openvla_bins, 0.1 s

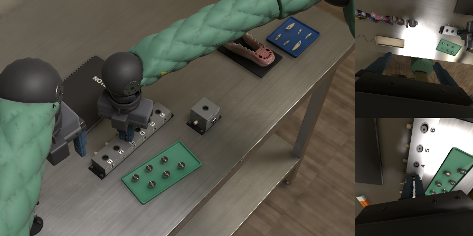R -115 37 1339, -4 60 80, 96 25 -14, 7. L -208 85 976, -3 60 80, 72 -54 44, 110. Camera 1147, 4 -60 -80

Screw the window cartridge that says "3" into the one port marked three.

128 128 128 126 153 162 20 128 128 128 128 128 128 255
